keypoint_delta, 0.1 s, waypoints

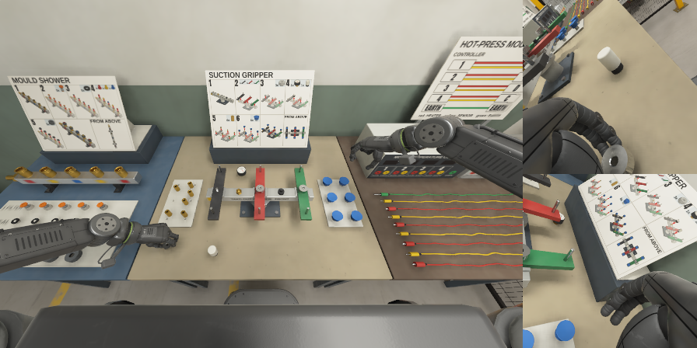R 327 428 381, 0 100 -1, -64 0 76, 40, tips 13 13 105, 20 65 106, 5 65 105, -9 34 55, -18 33 50. L -325 627 177, 0 100 -1, -97 0 -26, 23, tips 13 -20 104, 20 -56 105, 5 -56 105, -8 -34 52, -18 -33 46. Base. Head 0 52. Camera 649, 0 79 61, 100 0 0

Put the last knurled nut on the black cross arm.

R500500499501500501500500501t500500500i500500500m500500500r500500500l500500500 L510474509514500506486500497t501488497i499506498m500504499r499500498l500500499 B500500500 E501499
